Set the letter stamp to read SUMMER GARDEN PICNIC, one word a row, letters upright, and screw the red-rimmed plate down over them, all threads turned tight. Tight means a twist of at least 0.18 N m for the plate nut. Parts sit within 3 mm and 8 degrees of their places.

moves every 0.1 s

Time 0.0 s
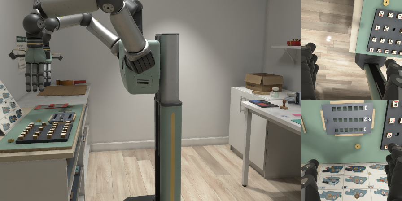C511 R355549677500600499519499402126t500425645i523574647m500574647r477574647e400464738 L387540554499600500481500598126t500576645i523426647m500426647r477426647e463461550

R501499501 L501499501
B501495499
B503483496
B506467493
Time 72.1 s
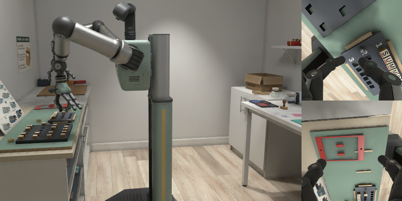C511 R342562778500600500599500515100t500441645i523601630m500558647r477602629e409474808 L381588659505600499414505551024t500522645i523398629m500480646r477401632e405483601

L513499461500519500500e519493474
L513499461499519500500r500497497
L513499462499518500500
L513500461500518500500
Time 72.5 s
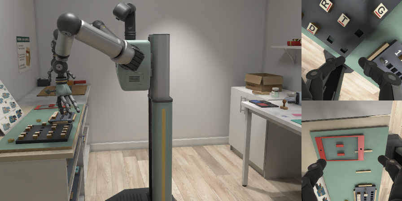C511 R342562778500600500599500515100t500441645i523601630m500558647r477602629e409475808 L386588642504600497432505573024t500522645i523398629m500480646r477398629e413481589

L513500460500519500500
L512499461500519500500
L512499462500519500500
L513500462499519500500e526513471
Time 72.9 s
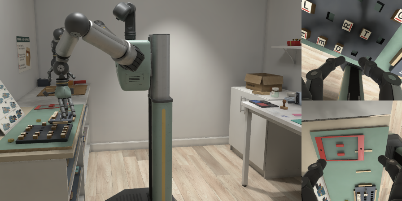C511 R342562778500600500599500515100t500441645i523601630m500558647r477602629e409475808 L391589625502600496455504589024t500522645i523398629m500480646r477397629e425482575

L513501462499519500500e528515471
L513506464500518499500e527513476
L511511467500517500500e523512481
L508517476500513500500e513513487
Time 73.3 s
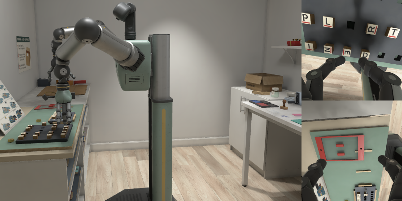C511 R342562778500600500599500515100t500441645i523601630m500558647r477602629e409475808 L396592610501600496479504598024t500522645i523398629m500480646r477397629e437488564

L504520487499507500500e502517492
L502519495499503500500e496519495
L501515499e495515497
L501508500
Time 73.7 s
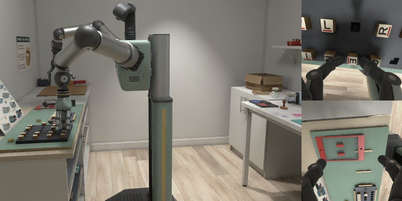C511 R342562778500600500599500515100t500441645i523601630m500558647r477602629e409475808 L396600608501600495484505599024t500522645i523398629m500480646r477397629e438495561

hold
hold
hold
Lt500499500m500501500
L500500500t500495500m500504500
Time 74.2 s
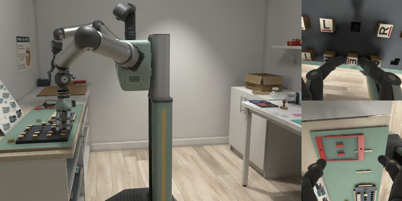C511 R342562778500600500599500515100t500441645i523601630m500558647r477602629e409475808 L396600608501600495484505599024t500522645i523398629m500480646r477397629e437496561

hold
L501499500t500495500m500504500
L501491500t500495500m500504500
L501482501t500498499m500503499
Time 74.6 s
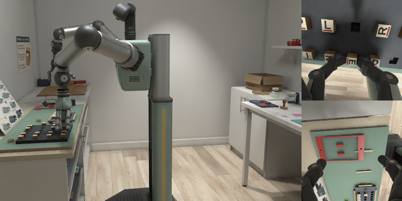C511 R342562778500600500599500515100t500441645i523601630m500558647r477602629e409475808 L396598608501600495484505599016t500517645i523398629m500483647r477397629e438495561

L500474505500496500500t500493497i500503503m500512495r500504503
L497471512500490500500t500487494i500505505m500521490r500506505
L494476521500485500500t500485493i500506505m500523489r500506505
L491484530500483500500t500485494i500506505r500506505e476484520
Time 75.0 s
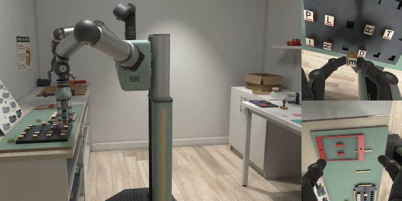C511 R342562778500600500599500515100t500441645i523601630m500558647r477602629e409475808 L394587615501600495468505595013t500516644i523403634m500485646r477403634e437490564

L489492535500481500500t500486494i500506505m500522490r500506505e470487525
L489497537500481500500i500507505r500507505e468491526
L490499536500481500500r500507504
L490499535500481501500i500505503r500507504
